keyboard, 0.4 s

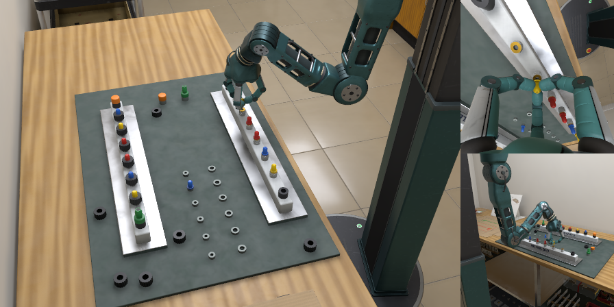R 35 852 1186, 0 100 0, 70 0 -71, 8, tips 0 -13 136, 11 6 136, -10 6 136. Base. Camera 1804, 0 66 75, 100 0 0

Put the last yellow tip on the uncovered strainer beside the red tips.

> f14 w1 x8
